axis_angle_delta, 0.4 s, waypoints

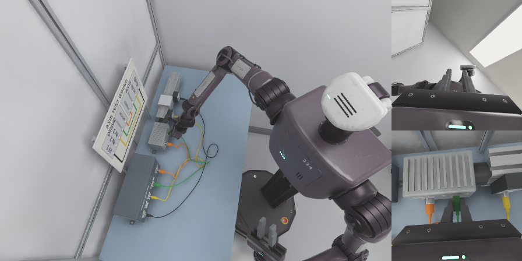R 392 -526 906, 37 -32 -87, -65 -76 0, 15. L 326 118 1395, -21 -51 83, -31 84 44, 24. Base. Camera 510 94 2149, -18 -41 -90, -88 47 -4

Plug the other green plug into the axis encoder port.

right position: -0.2 0.1 -0.1; rotation: -0.58 -0.79 -0.20 1.0; gripper: 0.0
left position: 0.0 -0.2 0.0; rotation: 0.94 0.30 0.19 0.1
base: 0.0 0.0 0.0
